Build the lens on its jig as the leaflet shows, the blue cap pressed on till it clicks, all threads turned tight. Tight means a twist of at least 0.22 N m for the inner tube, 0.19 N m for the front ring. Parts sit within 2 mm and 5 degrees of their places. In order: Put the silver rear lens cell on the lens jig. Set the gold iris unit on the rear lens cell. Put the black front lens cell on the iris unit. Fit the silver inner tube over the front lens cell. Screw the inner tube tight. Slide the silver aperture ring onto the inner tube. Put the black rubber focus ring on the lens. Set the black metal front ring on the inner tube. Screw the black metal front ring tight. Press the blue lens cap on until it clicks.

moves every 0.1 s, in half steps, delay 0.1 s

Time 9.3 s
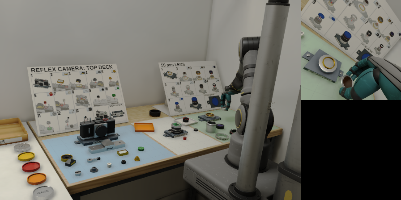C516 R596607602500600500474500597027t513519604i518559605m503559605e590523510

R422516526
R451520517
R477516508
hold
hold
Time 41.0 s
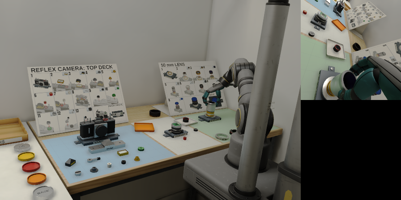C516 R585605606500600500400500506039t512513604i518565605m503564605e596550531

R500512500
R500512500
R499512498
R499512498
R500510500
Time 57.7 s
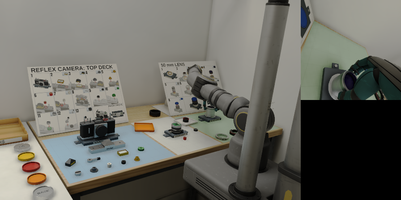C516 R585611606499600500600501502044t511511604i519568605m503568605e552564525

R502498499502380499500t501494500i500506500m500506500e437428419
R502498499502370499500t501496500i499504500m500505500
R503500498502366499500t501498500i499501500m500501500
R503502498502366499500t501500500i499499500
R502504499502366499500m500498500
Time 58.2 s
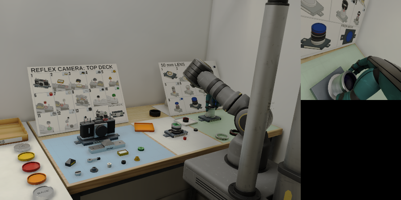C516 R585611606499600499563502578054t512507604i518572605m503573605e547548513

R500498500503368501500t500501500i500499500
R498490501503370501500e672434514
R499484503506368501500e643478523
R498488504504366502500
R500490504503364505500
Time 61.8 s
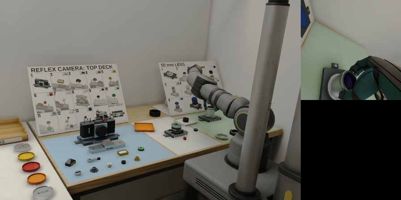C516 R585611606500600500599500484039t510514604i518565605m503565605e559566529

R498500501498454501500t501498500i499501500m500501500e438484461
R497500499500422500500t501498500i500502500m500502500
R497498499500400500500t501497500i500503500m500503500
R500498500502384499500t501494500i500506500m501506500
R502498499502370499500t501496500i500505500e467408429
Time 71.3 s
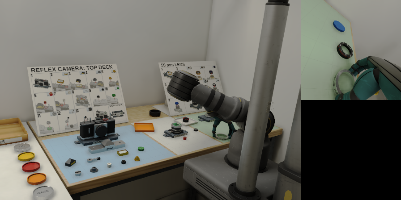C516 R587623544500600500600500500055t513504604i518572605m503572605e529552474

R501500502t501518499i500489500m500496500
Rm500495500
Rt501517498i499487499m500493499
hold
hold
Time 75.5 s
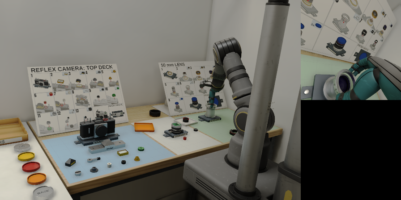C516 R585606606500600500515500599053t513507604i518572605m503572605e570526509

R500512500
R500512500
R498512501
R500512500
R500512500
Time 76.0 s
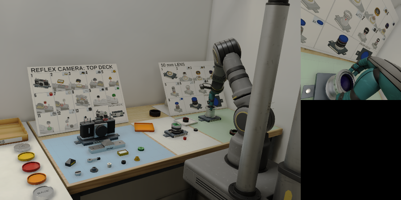C516 R585609606500600500515500599053t513507604i518572605m503572605e570527510

R500514500
R500514500
R500514500
R500512500
R500512500
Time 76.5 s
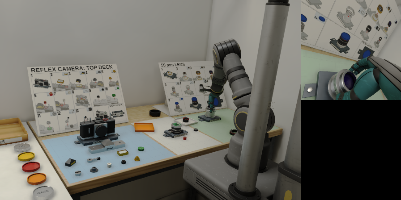C516 R585612606500600500515500599053t513507604i518572605m503572605e570528511

R500512500
R500514500
R500514500
R500514500
R500512500
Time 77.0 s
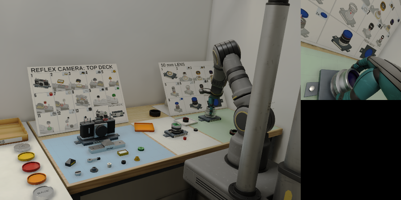C516 R585615606500600500515500599053t513507604i518572605m503572605e571529512

R500512500
R500512500
R500512500
R500508500
Rt502517498m501495500
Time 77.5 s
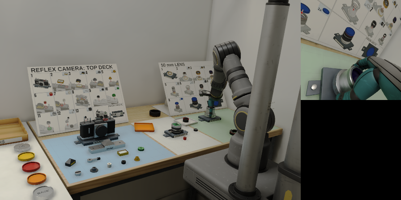C516 R585617606500600501515499599053t513507604i518572605m503572605e571530514

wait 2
R498502501500502500500t501509500i500494500m500497500
Rt499500500i499500500m499500500
R498502501498504501500t500499500i500501500m500501500
R500502500t500499500i500502500m500502500
Rt500498500i500502500m500502500
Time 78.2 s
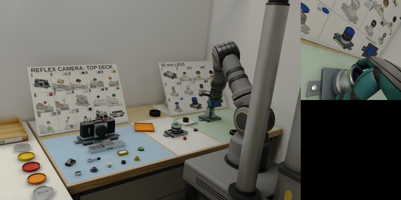C516 R585618606500600500517500599056t512505604i517574605m503573605e570530514

R500498500t500497500i500503500m500503500
R500492500t500492500i500508500m500508500
R500482500i500507500
R501466502502498499500
R499452498
R481436486500492500500
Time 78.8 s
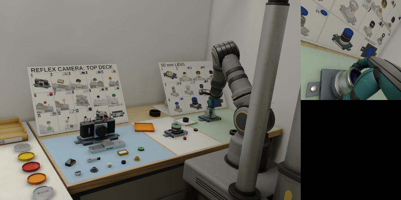C516 R585614606500600500516500599073t512497604i518582605m503582605e570528512

R458430467500484500500e492466446
R426444443500476500500e491460430
R398468425500472500500e491460423
R377488422497470499500e493468429
R365496429497468499500e491478444
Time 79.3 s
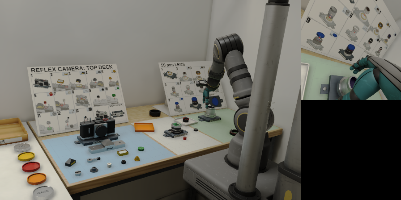C516 R574603597500600501504499600073t512496604i518582605m503582605e569522500

R357498454497464499500e481494467
R352498480500464500500
R353500515500464500500
R357502543500464500500
R365508567498466501500
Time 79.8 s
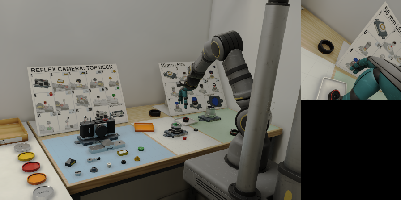C516 R542602588501600501478500597073t512496604i517582605m503582605e563521494

R376518581499468503500
R393538582499472503500
R417554574501478502500
R448560549501484502500
R475552528
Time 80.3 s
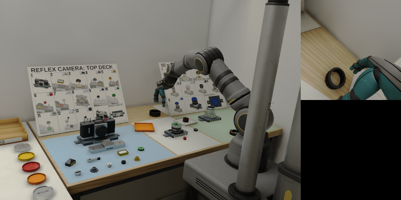C516 R516608604501600499456501590073t512496604i517582605m503582605e554538511

R495532510
hold
R501504502501500502500
hold
hold
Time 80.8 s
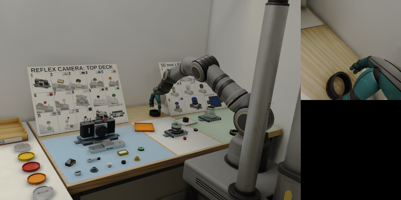C516 R512615607500600500452500588073t512496604i517582605m503582605e553544516

hold
R503504501
R503508501
R503510501
R503510501
R503510501
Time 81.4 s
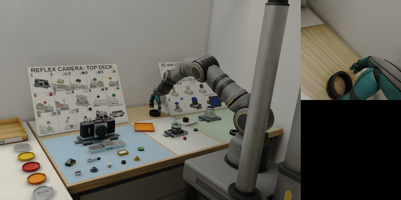C516 R512616607500600500452500588073t512496604i517582605m503582605e553544516

R503510501
R501510502
R501510502t501504500i500497500m501497500
R501510502t501503500i500498500m501499500
R500510500
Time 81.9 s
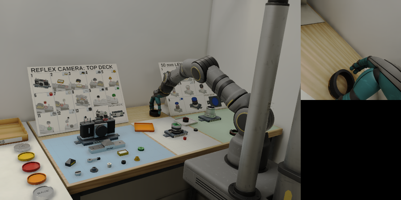C516 R513619608500600500452500588070t513498604i517581605m503581605e553545517

Rt500501500i500499500m500499500
Rt500503500i500498500
Rt500501500m500498500
Rt500506500i500495500m500495500
Rt500506500i500490500m500490500
Ri500495500m500490500
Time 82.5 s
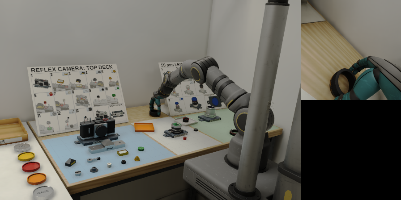C516 R513620608500600500452500588064t513502604i517578605m504579605e553546517

Rt500501500i500495500m500495500
Rt500502500i500499500m500501500
Rt500503500
Rt500504500m500501500
Ri500499500m500499500
Ri500498500
hold
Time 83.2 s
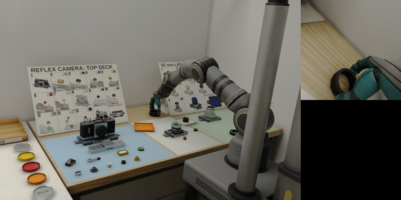C516 R513620608500600500452500588054t513506604i517573605m504572605e553546517

hold
hold
hold
R503498501
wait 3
R502478499
R502454499
R510418496500498500500
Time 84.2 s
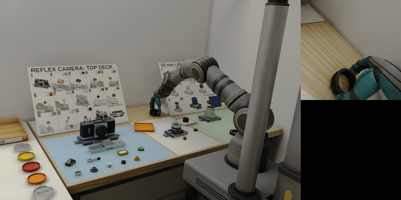C516 R513618608500600500452500588054t513506604i517572605m504572605e554545517

R521392492500496500500
R545380481500494500500e530434462
R571384469500494500500
R602412459500494500500
R626442456498494501500
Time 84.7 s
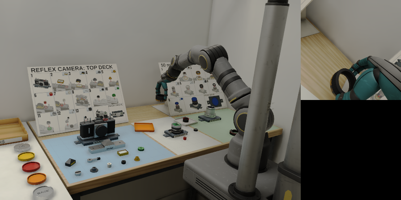C516 R521595604500600501449499586054t513506604i517572605m504572605e559534510

R643472461497492499500
R650490471497492499500
R652498486499492498500
R651502503500492500500
R652506522500492500500
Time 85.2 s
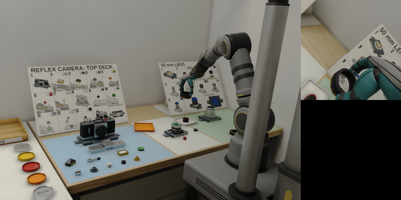C516 R553590597500600500445499583054t513506604i517572605m504572605e575521502

R646512535500494500500
R633528541499494498500
R610542539
R574552527
R538548516500498500500e508524531
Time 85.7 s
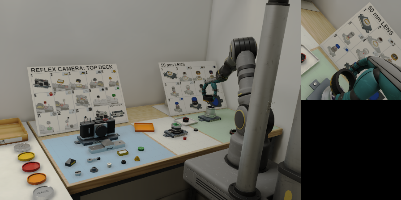C516 R583595604500600500441500581054t513506604i517572605m504572605e585524511

R512532504
hold
hold
hold
hold
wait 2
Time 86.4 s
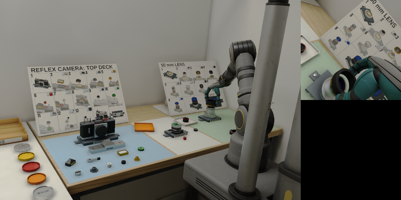C516 R586600605500600500440500580054t513506604i517572605m504572605e586527515

R498498501
hold
R498500501
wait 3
R500500500
R501506502
R501510502
R501512502
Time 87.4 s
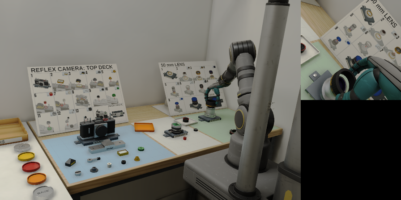C516 R585601606500600500440500580054t513506604i517572605m504572605e586528515

R500512500
R500512500
R500514500
R500512500
R500512500
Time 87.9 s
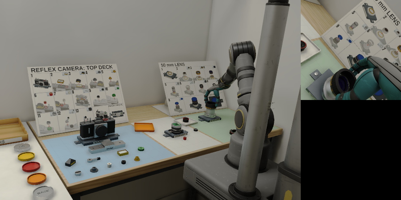C516 R585604606500600500440500580054t513506604i517572605m504572605e586528516

R500514500
R501516502
R501514502
R500512500
R500514500
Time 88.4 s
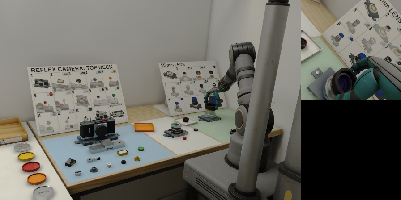C516 R586607606500600500440500580055t513505604i518573605m504572605e586529517

R500514500
R500514500
R500514500
R499514498
R499514498
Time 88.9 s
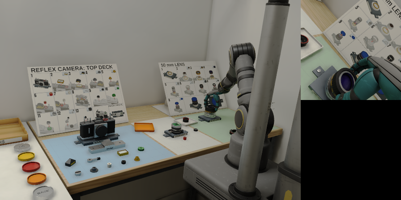C516 R586610606500600500440500580055t513505604i517573605m503572605e587530518

R498514501
R498512501
R500512500
R499510498
hold
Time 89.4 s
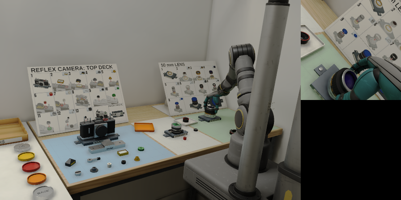C516 R586613606500600500440500580055t512505604i517573605m503572605e587531519

hold
hold
R500500500
hold
hold
hold
R500500500
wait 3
Rt502503500
R500502500500502500500t501501500i500499500
R500502500500504500500t500499500i500501500m500501500
hold
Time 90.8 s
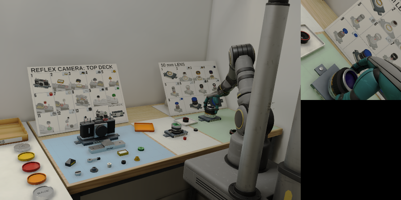C516 R586613606500600500441500581056t513504604i518574605m503573605e587531519

Rt500498500i500502500m500502500
R500492500t500497500i500502500m500503500
R500484500t500496500i500504500m500504500
R500468500t500494500i500506500m500506500
R502458496t500496500m500505500
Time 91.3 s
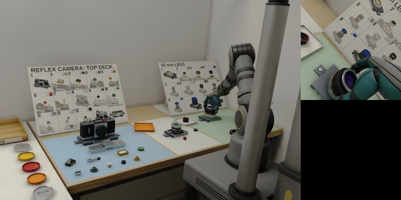C516 R586612606500600500442500581063t512501604i518577605m503576605e587531518

R512450471
R525452439
R540466403
R551482382
R555496370
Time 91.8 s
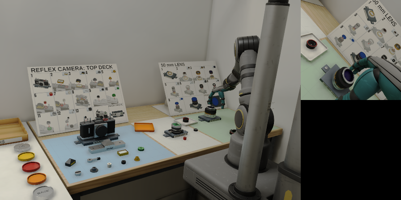C516 R591603594500600501442499581071t512498604i518581605m503580605e588523509

R557502366
R556512368
R554528373
R545552396
R533572422
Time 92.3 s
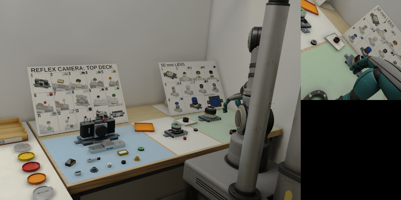C516 R603605565500600501442499581071t512498604i518581605m503580605e593514489

R518572458
R509558480
R502532496
hold
hold
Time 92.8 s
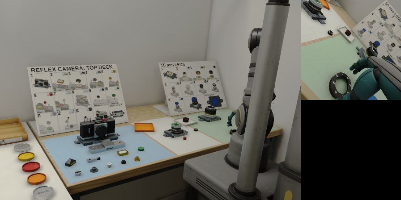C516 R606617557500600500441500581071t512498604i518581605m503580605e594515492

R500500500
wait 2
R498504501
R499508503
R499510503
R499510503
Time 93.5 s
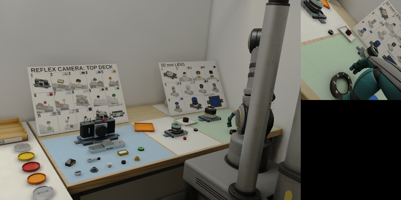C516 R606618557500600500441500581071t512498604i518581605m503580605e594515493

R498510501
R500512500
R500512500
R500512500t500504500i500497500m500497500
R498510501t500505501m500499500
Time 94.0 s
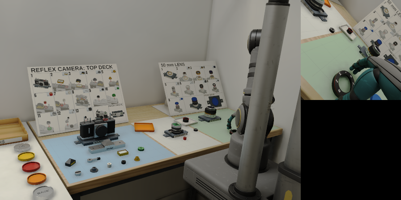C516 R606621557500600500441500581070t512498604i518581605m503580605e595516495

R500510500t501511501i500493501m500497500
R501506502500502500500t500505500i500496500m500496500
R501504502500504500500t500508500i500491500m500490500
Rt500509500i500490500m500488500
R498500501t500505500i500493500m500492500
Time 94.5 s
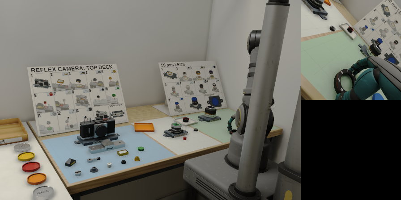C516 R606623557500600500443500582052t513507605i518572605m503571605e595516496

Rt500507500i500497500m500501500
Rt501517498i500493499m500500499
Rt501523497i500489499m500498499
R500496500i499487499m500495499
R500482500t502522496i499483498m500491499
R499460503500496500500i499482498m500490499
